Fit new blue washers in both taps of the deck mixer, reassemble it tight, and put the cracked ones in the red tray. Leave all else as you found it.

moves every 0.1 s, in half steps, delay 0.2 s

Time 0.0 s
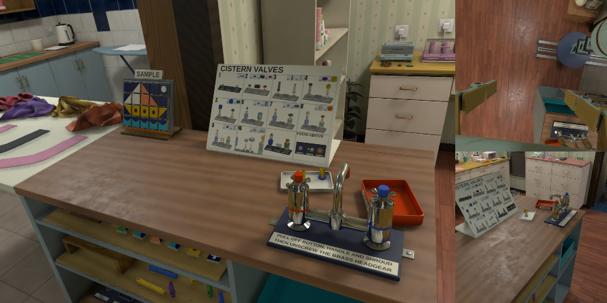C527 R577555269500600500411500546176e488393265

hold
R500500506
R499500516
R496500534
R495500553
R491500574
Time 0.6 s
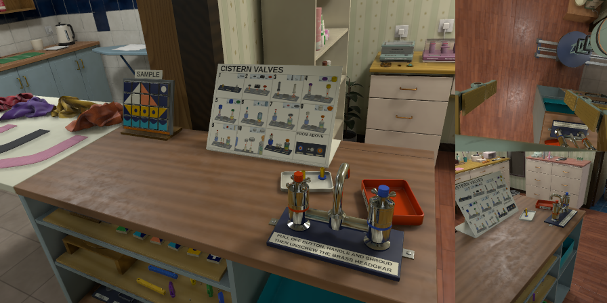C527 R577555272500600500411500546176e488393267

R489502591
R485504604
R484506611
R483508612
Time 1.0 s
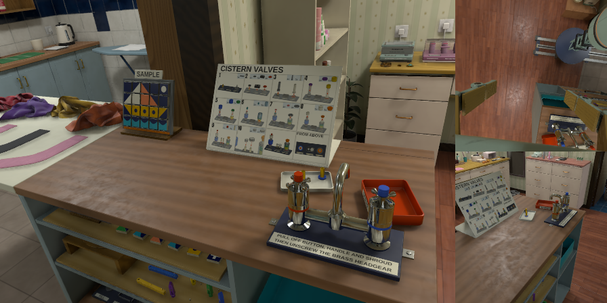C527 R574555290500600499411501546176e487393275

R481508611
R480510610
R478512611
R476512611
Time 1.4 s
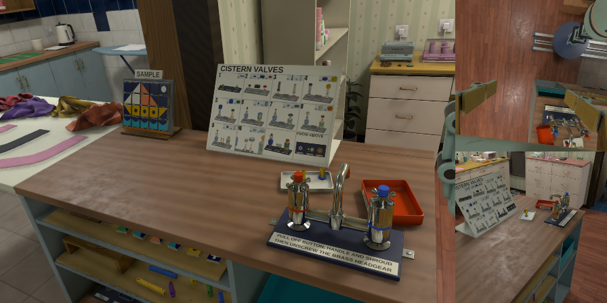C527 R571557313500600498411501546176e486394287

R474514610504498501500
R473514608
R473516608
R471518610
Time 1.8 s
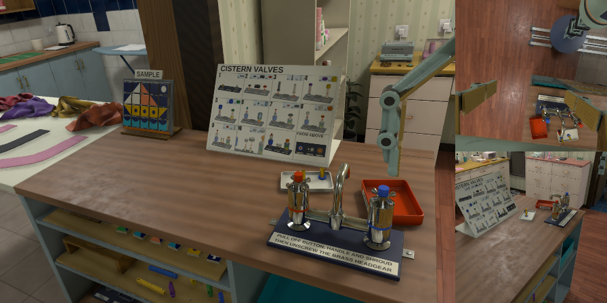C527 R565559336500600498411501545176e486396299

R470520609
R468520607
R467520606
R466522607
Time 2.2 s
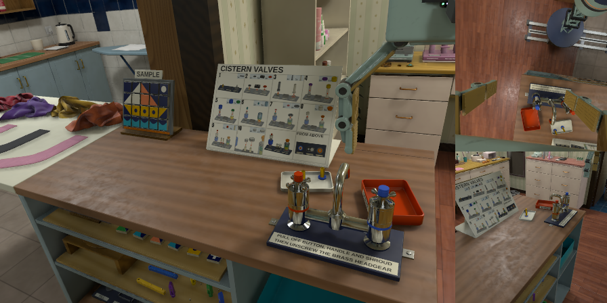C527 R559563359500600498411501545176e486400311

R464524606
R464526603
R464526597
R465524588
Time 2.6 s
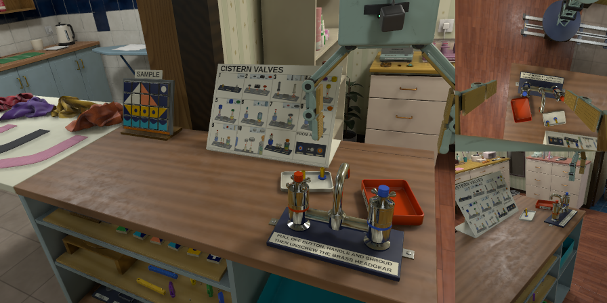C527 R552568381500600498411501545176e485405324

R470520573
R481514553
R489510536
R494506519
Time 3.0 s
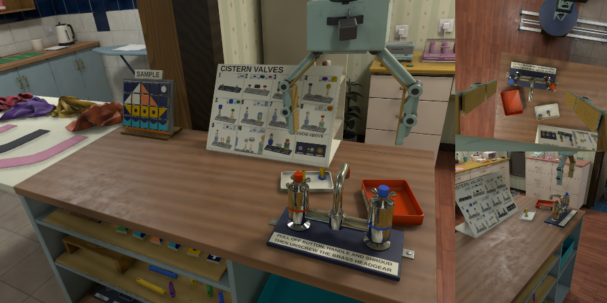C527 R545572396500600498411501545176e484409334

hold
R500500500503498500500
hold
R499500499501500501460
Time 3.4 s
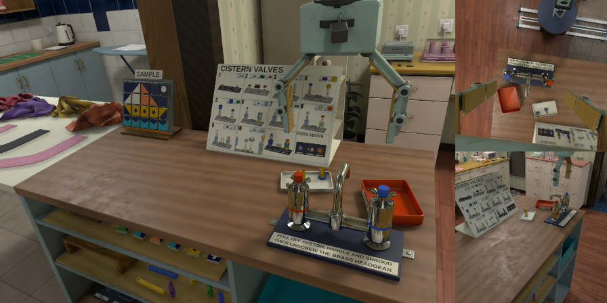C527 R545573399500600500411500545176e483410335

R493504502500500500460
R483508506500500500460
R472512509
R468514511500500500460
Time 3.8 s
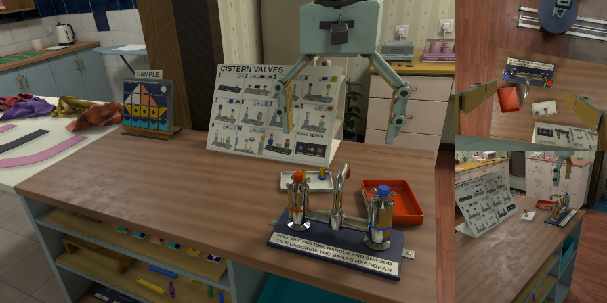C527 R543574399500600500410500544166e483410336

R466514512500500500460
R464514513500502500460
R464516513500502500460
R464516513501500501460
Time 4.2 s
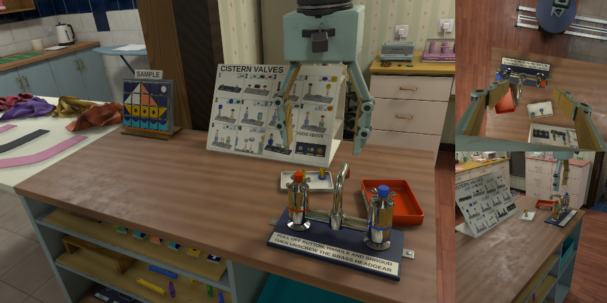C527 R536577401500600500411500545109e480410338

R468516511501500501460
R471512508501500501460
R479508508500500500471
hold
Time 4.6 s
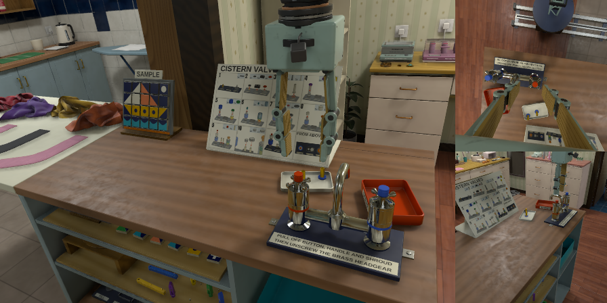C527 R529580404500600500411500545051e477410341

hold
hold
R500510500
R499522501
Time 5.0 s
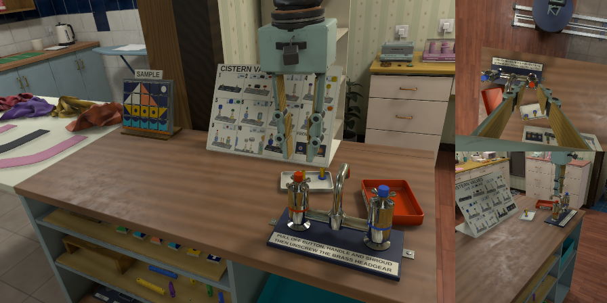C527 R528580404501600500411501545037e477410341

R497536503
R497544503
R499544501
R499538501
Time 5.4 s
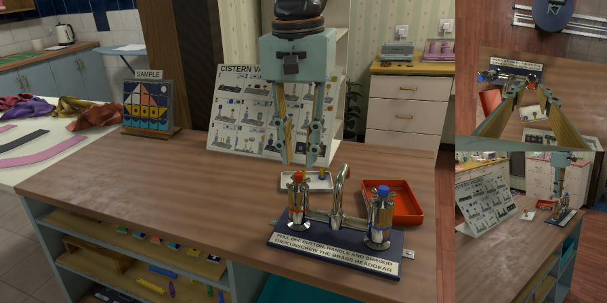C527 R527587405500600500411500545037e479413344

R500526500
R500518500
R500508500
hold
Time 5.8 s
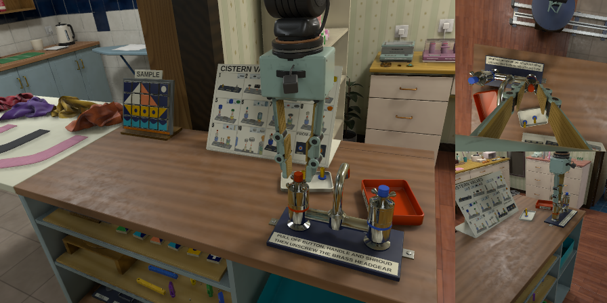C527 R527593405500600500411500545037e481416347

hold
R500500500501500501473
hold
hold
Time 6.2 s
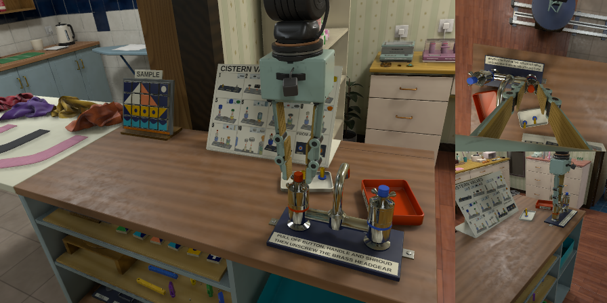C527 R527593405500600500411500545037e482416347

hold
hold
hold
hold
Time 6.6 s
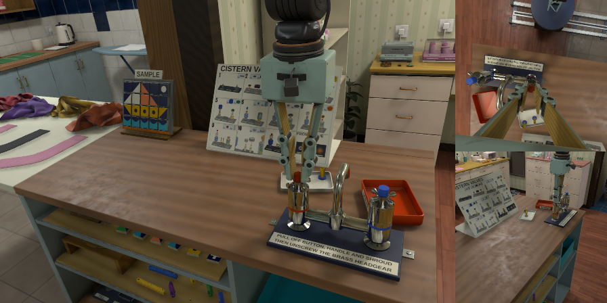C527 R527594405500600501411499545018e482416347

hold
R500490500
R500478500
R500462500
R499458499
R490464499
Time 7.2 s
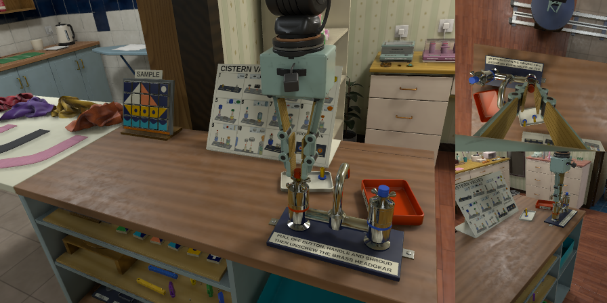C527 R527589405500600501411500545018e480414345

R480476501
R453508500
R428538501
R414564502
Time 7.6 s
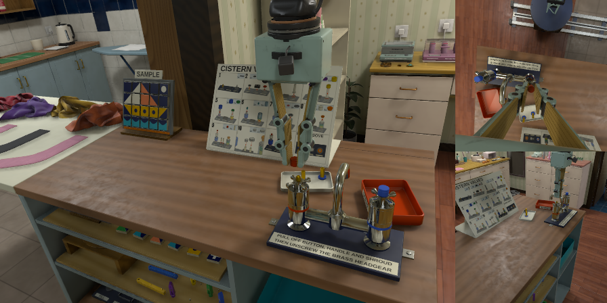C527 R523585405500600501411499545018e476411343

R411572502
R412578500
R415578500
R422586501
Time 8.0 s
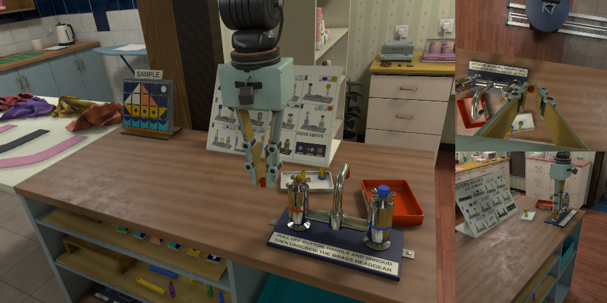C527 R504599405501600500411501545018e471414352

R435590502
R458590499
R480580498
R496558499
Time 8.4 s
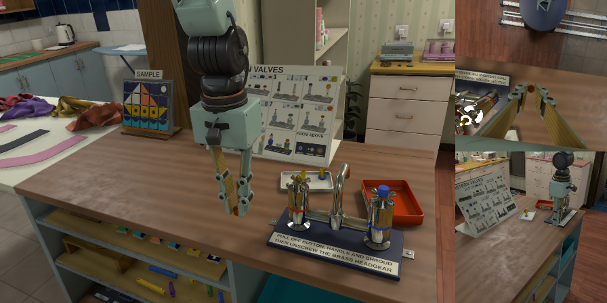C527 R491618405501600500411501545018e469424365

R500534500
R500518500
R500516500
hold
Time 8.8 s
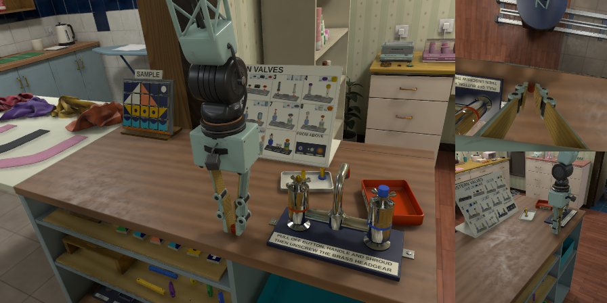C527 R490627405500600500411499545018e472431371

R500506500
hold
hold
R500504500
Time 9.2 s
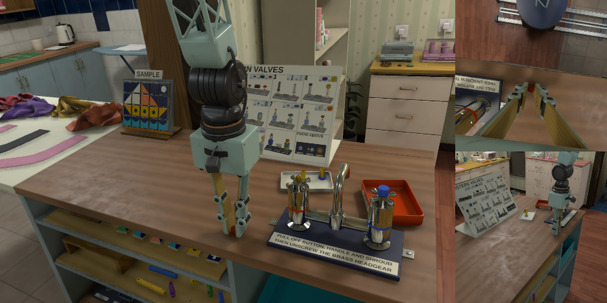C527 R490627405500600500411499545018e472431371

R500502500
R500500500
hold
hold
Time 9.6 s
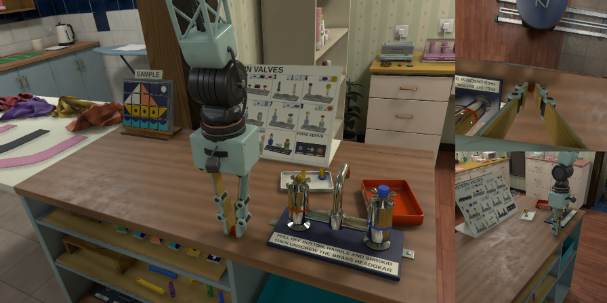C527 R490627405500600501411499545018e472431371

R500500500500500500518
hold
hold
hold
R500494500
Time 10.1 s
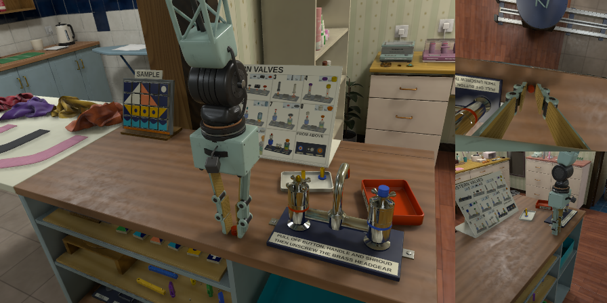C527 R490627405500600501411499545037e472431371

R500480500
R500458500
R500432500
R507416498499500499527
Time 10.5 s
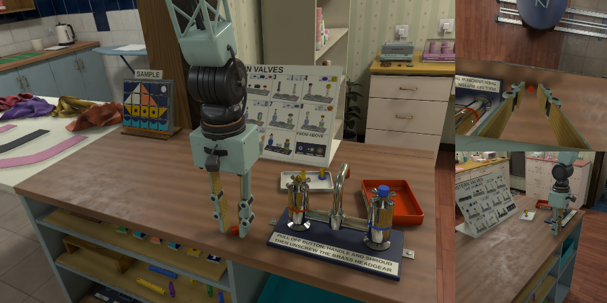C527 R490625405500600501411499545037e471428368

R520406499
R538408500499500501500
R557412501
R571420500
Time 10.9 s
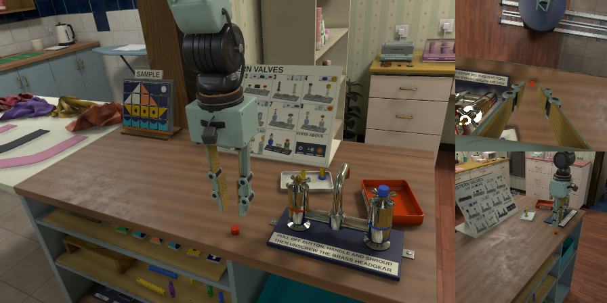C527 R493607405501600501411500545047e467416356

R581426499
R588430500
R591436500
R588456500
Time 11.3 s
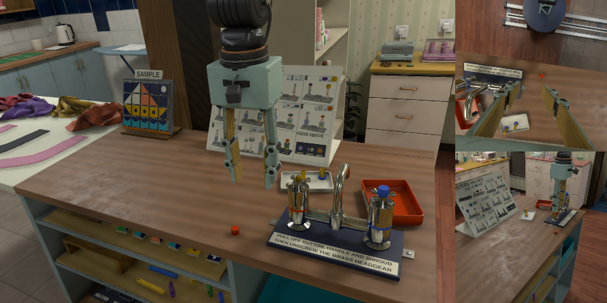C527 R507590405499600501411499545064e470410345

R579478500
R559512501
R535544500
R514564500
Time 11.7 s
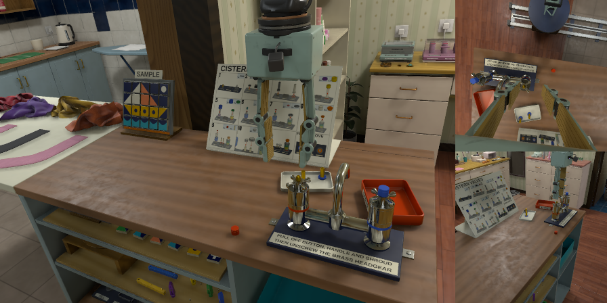C527 R524582405499600500411498545064e477411342

R504568501
R500554500
R500536500
R499520499
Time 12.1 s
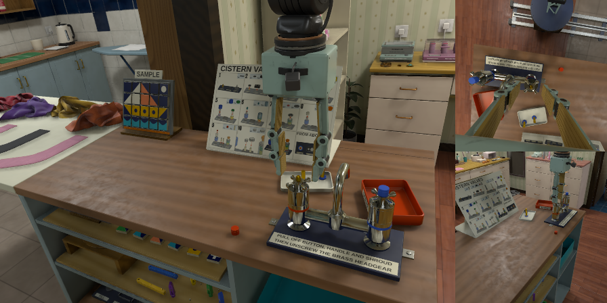C527 R527595405499600500411499545064e483418348

hold
hold
hold
R501500501500500500471
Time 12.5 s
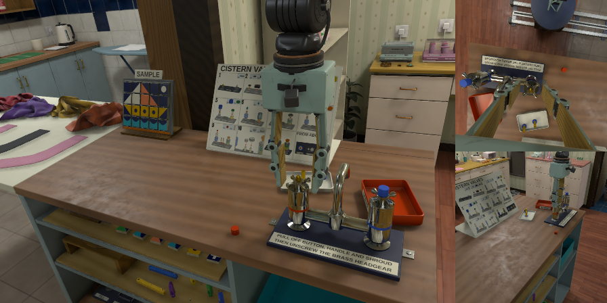C527 R527598405500600500411500545064e483419349

hold
hold
hold
hold
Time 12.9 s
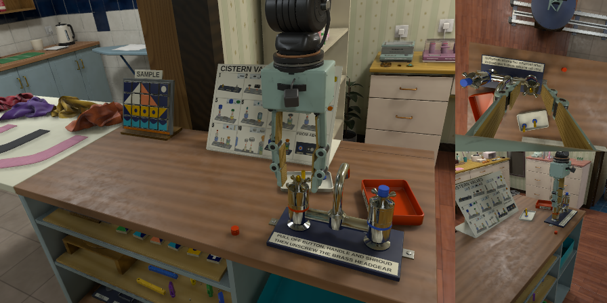C527 R527598405500600500411500545048e483419350

hold
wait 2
R500488500
R500478500
R500464500
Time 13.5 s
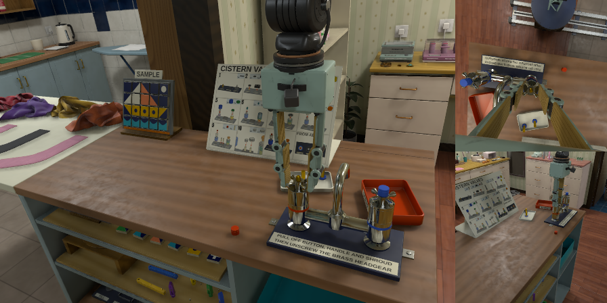C527 R527598405500600500411500545044e483419349

R500456500
R500438500
R500430500
R494442500
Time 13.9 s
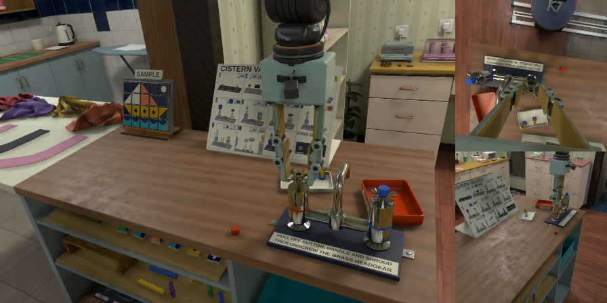C527 R527592405500600500411500545044e480415346

R486484506
R462518517
R443538526
R429556532
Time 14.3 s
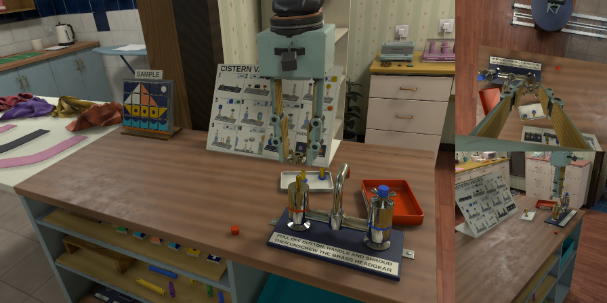C527 R526583406500600500411500545044e476411344

R423566535
R423574535
R426576532
R437580529
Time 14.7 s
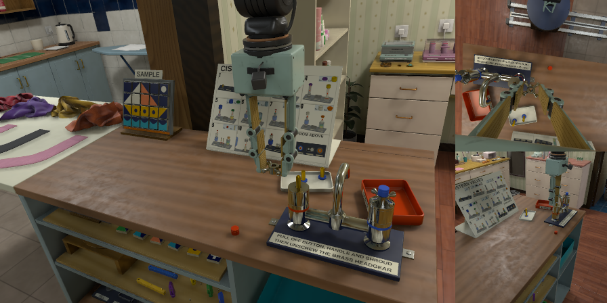C527 R511595413500600499411501545044e472417355

R447588524
R467592515
R483588506
R497568500
